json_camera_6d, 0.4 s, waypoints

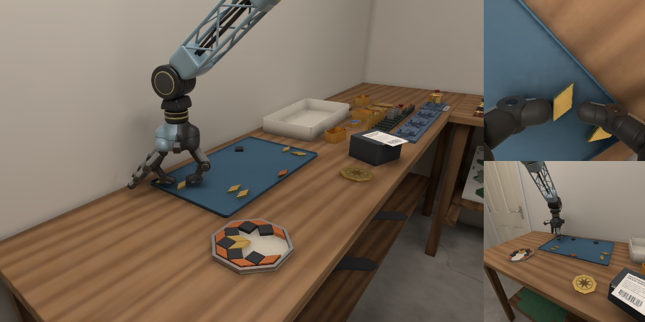R -168 58 926, -1 92 40, -100 2 -9, 24, tips 0 -25 158, 30 125 157, 0 22 160, -30 124 157. Camera 445, -2 -91 -41
{"arm": {"position": [-0.168, 0.058, 0.926], "rotation": [0.092, 0.402, -0.911, -0.996, 0.024, -0.090], "gripper": 0.024, "thumb": [0.000, -0.025, 0.158], "index": [0.030, 0.125, 0.157], "middle": [0.000, 0.022, 0.160], "ring": [-0.030, 0.124, 0.157]}}

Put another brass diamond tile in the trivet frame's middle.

{"arm": {"position": [-0.168, 0.064, 0.929], "rotation": [0.093, 0.403, -0.911, -0.996, 0.022, -0.091], "gripper": 0.012, "thumb": [0.000, -0.020, 0.158], "index": [0.030, 0.124, 0.157], "middle": [0.000, 0.014, 0.160], "ring": [-0.030, 0.124, 0.158]}}
